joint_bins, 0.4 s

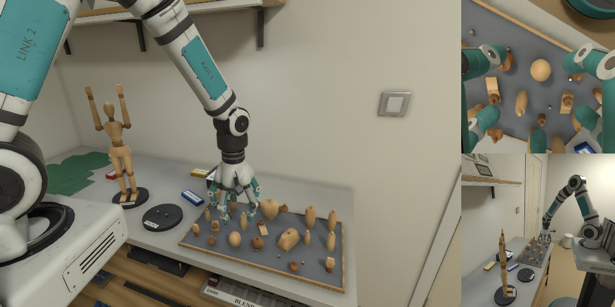R joints 36 24 124 -1 32 -93, 406 -254 179, 0 -1 -100, 55 84 -1, 84, tips 0 -57 147, 45 -14 147, 27 38 147, -27 38 147, -45 -15 147. Torso joints 801. Camera -141 -408 600, 88 26 -41, 26 -96 -4

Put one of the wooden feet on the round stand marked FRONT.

116 132 128 129 124 142 82 128 138 128 117 132 128 122 119 128 134 119 128 139 132 128 128
